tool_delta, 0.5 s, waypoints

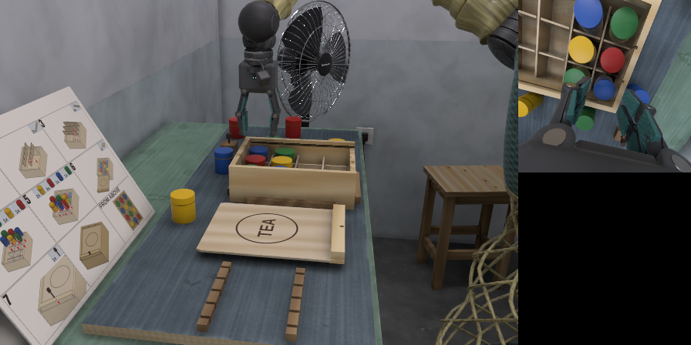R -3 332 1086, -1 100 0, -99 -1 16, 57. Base. Camera 469, 0 38 92, 100 1 0

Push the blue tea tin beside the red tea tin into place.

R504494521500500500444 B500500500
